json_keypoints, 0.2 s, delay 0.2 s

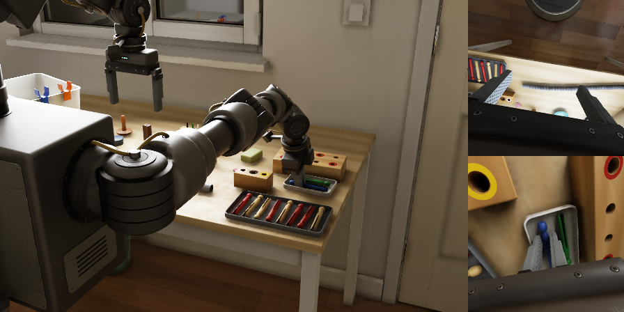R 786 -262 22, 29 -4 -96, 96 4 29, 14. L 456 26 312, 0 0 -100, 0 100 0, 110. Camera -483 -691 699, 82 41 -41, 44 -90 -1
{"right": {"points": [750.5, -256.7, 136.2, 769.2, -262.7, 16.6, 801.9, -261.3, 26.5]}, "left": {"points": [456.6, 26.3, 431.7, 456.4, 91.3, 311.7, 456.5, -38.7, 311.7]}}

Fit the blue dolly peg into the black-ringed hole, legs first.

{"right": {"points": [749.0, -258.9, 145.4, 774.9, -262.1, 27.9, 794.0, -261.5, 33.8]}, "left": {"points": [456.7, 26.5, 431.6, 456.5, 91.5, 311.6, 456.6, -38.5, 311.6]}}
